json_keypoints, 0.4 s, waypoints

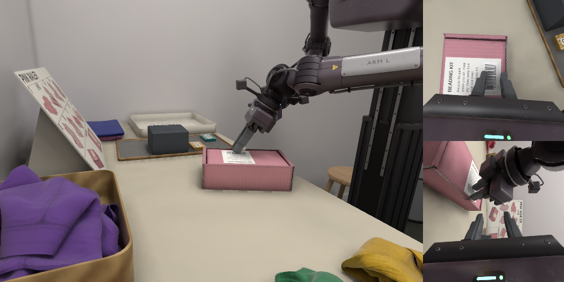R 363 -117 157, 90 36 -23, 21 8 97, 40. L 449 -47 78, 46 -21 -86, -43 -90 0, 26. Base. Camera 793 573 290, -38 -88 -27, -92 39 4
{"right": {"points": [254.5, -160.6, 184.6, 356.7, -119.5, 128.2, 369.3, -114.5, 186.6]}, "left": {"points": [394.4, -21.5, 182.2, 439.4, -67.6, 78.3, 459.0, -25.8, 78.6]}, "base": [0.0, 0.0, 0.000]}

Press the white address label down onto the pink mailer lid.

{"right": {"points": [255.2, -161.5, 184.0, 357.4, -120.4, 127.8, 370.0, -115.4, 186.2]}, "left": {"points": [395.2, -11.9, 208.4, 433.9, -68.8, 104.1, 463.8, -5.3, 104.1]}}
